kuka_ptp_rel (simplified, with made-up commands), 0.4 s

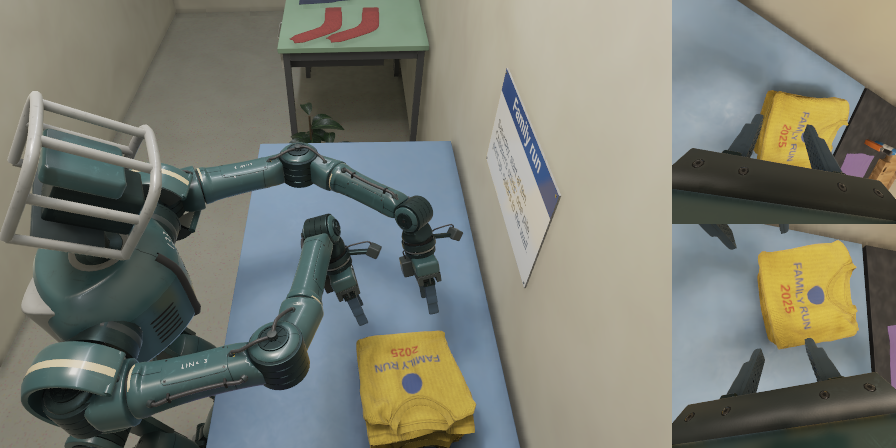R joints 96 -9 -97 76 -105 99 -109, 477 72 952, 37 -30 -88, 15 -92 37, 57. L joints 88 26 -85 64 96 -70 48, 628 99 955, 21 -36 -91, 14 -91 39, 57. Torso joints 361. Base. Camera 477 -584 1906, -5 69 -72, 100 4 -3

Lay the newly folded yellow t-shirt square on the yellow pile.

R: PTP_REL {A1 2.02, A2 7.37, A3 4.15, A4 8.30, A5 3.75, A6 1.20, A7 1.58}
R: GRIP(58.2)
L: PTP_REL {A1 3.65, A2 -3.53, A3 0.92, A4 -2.06, A5 1.18, A6 -6.16, A7 1.99}
L: GRIP(58.2)
